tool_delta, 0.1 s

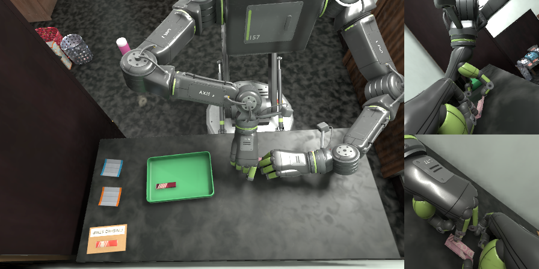R 81 725 252, 1 100 -3, -9 -3 -100, 30, tips 16 16 107, 16 78 107, 6 44 74, -10 40 66, -21 39 60. L 119 722 247, -60 80 2, 80 60 -2, 0, tips 21 -44 80, 17 -49 125, 6 -43 74, -10 -40 67, -22 -39 60. Base. Camera 1512, -8 89 45, 100 9 0

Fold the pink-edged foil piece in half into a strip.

R500505498500500500499t500500500i500500501m500500500r500500500l500500500 L500504505499500500500t500499500i501505498m500500500r500500500l500500500 B500500500
